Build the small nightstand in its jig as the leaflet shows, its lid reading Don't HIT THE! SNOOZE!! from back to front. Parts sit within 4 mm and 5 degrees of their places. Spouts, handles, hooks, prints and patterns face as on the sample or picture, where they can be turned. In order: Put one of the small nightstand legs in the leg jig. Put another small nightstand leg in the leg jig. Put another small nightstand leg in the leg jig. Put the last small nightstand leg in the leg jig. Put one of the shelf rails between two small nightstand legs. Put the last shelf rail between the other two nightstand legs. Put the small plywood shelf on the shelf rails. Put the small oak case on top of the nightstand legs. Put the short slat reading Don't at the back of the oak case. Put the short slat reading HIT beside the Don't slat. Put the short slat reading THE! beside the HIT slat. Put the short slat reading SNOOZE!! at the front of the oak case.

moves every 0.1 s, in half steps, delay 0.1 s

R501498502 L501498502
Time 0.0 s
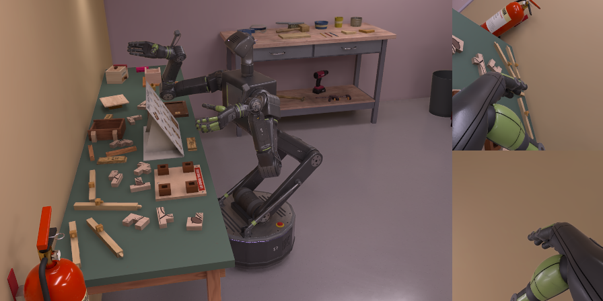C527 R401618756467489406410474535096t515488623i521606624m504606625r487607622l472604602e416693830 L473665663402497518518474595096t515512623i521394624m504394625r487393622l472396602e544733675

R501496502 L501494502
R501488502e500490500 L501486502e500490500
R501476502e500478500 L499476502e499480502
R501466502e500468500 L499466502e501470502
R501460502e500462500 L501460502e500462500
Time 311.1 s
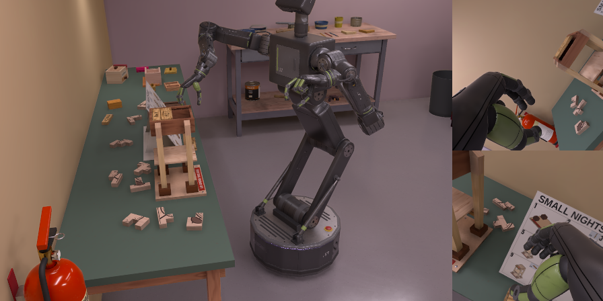C527 R457679730507595469403499475058t515511625i521583626m504584625r487584621l472586609e476615827 L561642633444574462582556489033t515477624i524429625m506429625r490460566l479461559e646679667

R488588547512502501500e498534513
R487588544522504507500
R488588540525506510500
R489588534522506510500
R492584526516504508500e492534468
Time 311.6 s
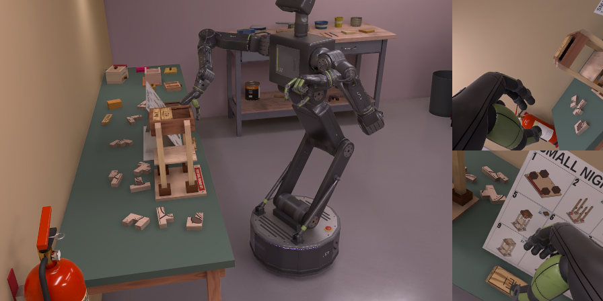C527 R453706744505598483403501477058t515511625i521583626m504584625r487584621l472586609e474628828 L561642633444574462582556489033t515477624i524429625m506429625r490460566l479461559e646679667

R496578517510504507500e495534468
R500564507505502503500e496532473
R501548503
R501524503
hold
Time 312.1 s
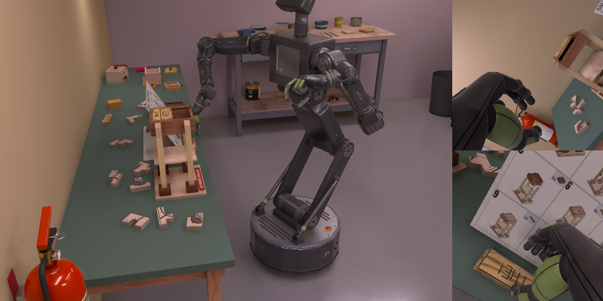C527 R452724747502599490402499479058t515511625i521583626m504584625r487584621l472586609e474635822 L561642633444574462582556489033t515477624i524429625m506429625r490460566l479461559e646679668

hold
hold
hold
R498498499
hold
hold
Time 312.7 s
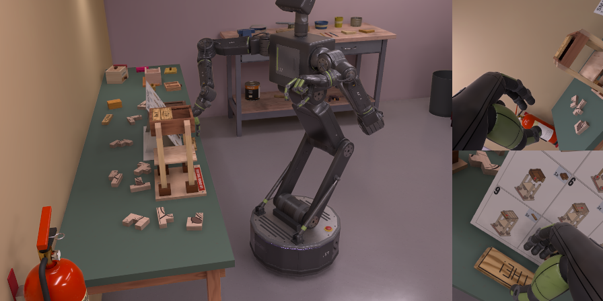C527 R452724746501599490402499479058t515511625i521583626m504584625r487584621l472586609e474635822 L561642633444574462582556489033t515477624i524429625m506429625r490460566l479461559e646679668

hold
R506512502
R511530502
R511538502
R506538502r501497500l500497500
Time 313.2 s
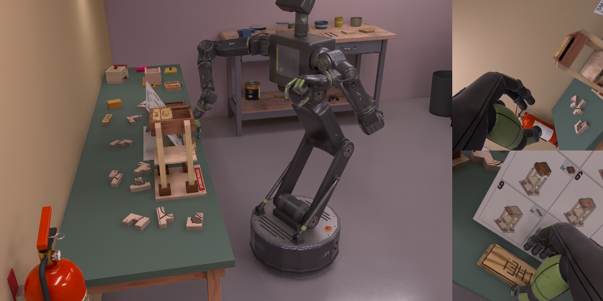C527 R453729746501599490402499478058t515511625i521583626m504584625r487584621l472586609e474637821 L561642633444574462582556489033t515477624i524429625m506429625r490460566l479461559e646679668

R502532501t500505500i500498500m500499500
R502522501t500503500i500497500m500497500
Rt500504500i500498500m500499500r500499500
Rt500508499i500495500m500497500
Rt500499500i500499500m500498500
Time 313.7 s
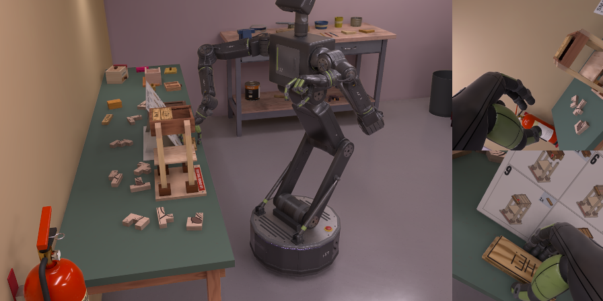C527 R454735746501599490402499478052t515515625i521581626m504582625r488581621l472583609e474642819 L561642633444574462582556489033t515477624i524429625m506429625r490460566l479461559e646679668

Rt500504500i500495500m500495500r500495500l500496500
Rt500503500i500495500m500495500
Ri500494500m500495500r500495500l500496500
Rt500499500i500499500m500495500r500495500l500496500
Rm500495500r500495500l500496500
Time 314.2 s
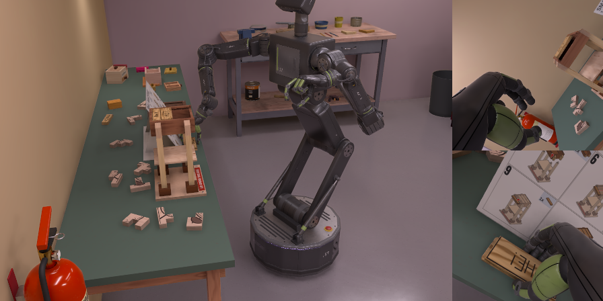C527 R453735746501599490402499479042t515518625i521575626m504575625r488575621l472578609e474642820 L561642633444574462582556489033t515477624i524429625m506429625r490460566l479461559e646679668

Ri500498500m501500500r500494500l500495500
Rt500507499i500496499m500501500l500495500
Rt500511499i500494499m500499500r500499500
Rt500513498i499493499m500498499r500498500
hold
Rt500512498i500492499m500497499r500497499l501498500
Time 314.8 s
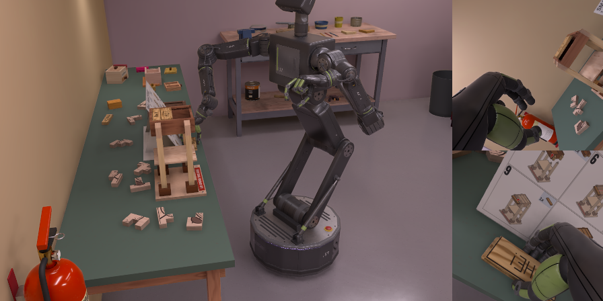C527 R453735746501599490402499479040t516519625i521574626m504573625r488571622l472571609e474642820 L561642633444574462582556489033t515477624i524429625m506429625r490460566l479461559e646679668

Rr500496499
hold
Rr500497499
hold
R502488501e497486501
R502466501499498502500e497474505
R502440501
